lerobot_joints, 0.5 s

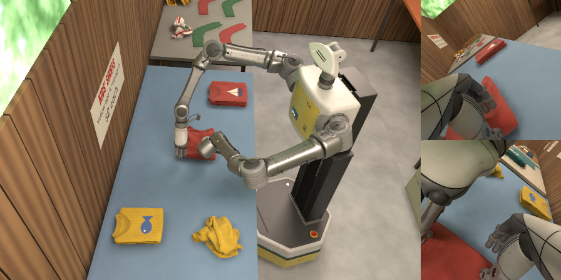R joints 89 49 -132 82 -11 21 95, 647 -189 58, -5 -13 -99, 33 93 -14, 37, tips 14 24 134, 25 77 135, 6 77 135, -11 78 131. L joints 78 24 -91 93 111 -32 -45, 517 -142 58, -5 -13 -99, 33 93 -14, 36, tips 14 -25 134, 24 -77 136, 6 -77 135, -12 -78 132. Torso joints 744. Base. Camera 946 1076 1590, -22 -63 -74, -96 29 4
{"right_j1.pos": 89.4, "right_j2.pos": 49.2, "right_j3.pos": -131.9, "right_j4.pos": 82.4, "right_j5.pos": -11.0, "right_j6.pos": 20.9, "right_j7.pos": 95.2, "right_grip.pos": 35, "right_thumb_x.pos": 14.3, "right_thumb_y.pos": 24.5, "right_thumb_z.pos": 133.8, "right_index_x.pos": 24.6, "right_index_y.pos": 77.2, "right_index_z.pos": 135.1, "right_middle_x.pos": 6.1, "right_middle_y.pos": 77.4, "right_middle_z.pos": 135.1, "right_ring_x.pos": -11.4, "right_ring_y.pos": 77.8, "right_ring_z.pos": 131.1, "left_j1.pos": 77.9, "left_j2.pos": 24.0, "left_j3.pos": -91.4, "left_j4.pos": 92.7, "left_j5.pos": 110.9, "left_j6.pos": -32.2, "left_j7.pos": -45.1, "left_grip.pos": 35, "left_thumb_x.pos": 14.3, "left_thumb_y.pos": -24.6, "left_thumb_z.pos": 134.1, "left_index_x.pos": 24.5, "left_index_y.pos": -76.9, "left_index_z.pos": 135.5, "left_middle_x.pos": 6.3, "left_middle_y.pos": -77.1, "left_middle_z.pos": 135.4, "left_ring_x.pos": -11.7, "left_ring_y.pos": -78.3, "left_ring_z.pos": 131.7, "t1.pos": 744.2, "forward.pos": 0.0, "left.pos": 0.0, "turn_left.pos": 0.0}

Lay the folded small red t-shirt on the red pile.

{"right_j1.pos": 86.3, "right_j2.pos": 48.1, "right_j3.pos": -130.8, "right_j4.pos": 80.4, "right_j5.pos": -10.5, "right_j6.pos": 19.9, "right_j7.pos": 94.0, "right_grip.pos": 35, "right_thumb_x.pos": 14.4, "right_thumb_y.pos": 24.2, "right_thumb_z.pos": 133.8, "right_index_x.pos": 24.6, "right_index_y.pos": 77.3, "right_index_z.pos": 135.0, "right_middle_x.pos": 6.1, "right_middle_y.pos": 77.4, "right_middle_z.pos": 135.1, "right_ring_x.pos": -11.4, "right_ring_y.pos": 77.8, "right_ring_z.pos": 131.1, "left_j1.pos": 75.7, "left_j2.pos": 22.4, "left_j3.pos": -91.7, "left_j4.pos": 89.7, "left_j5.pos": 111.1, "left_j6.pos": -32.6, "left_j7.pos": -48.1, "left_grip.pos": 35, "left_thumb_x.pos": 14.3, "left_thumb_y.pos": -24.8, "left_thumb_z.pos": 134.2, "left_index_x.pos": 24.5, "left_index_y.pos": -76.9, "left_index_z.pos": 135.5, "left_middle_x.pos": 6.3, "left_middle_y.pos": -76.7, "left_middle_z.pos": 135.2, "left_ring_x.pos": -11.7, "left_ring_y.pos": -78.4, "left_ring_z.pos": 131.6, "t1.pos": 742.6, "forward.pos": 0.0, "left.pos": -0.1, "turn_left.pos": 0.0}
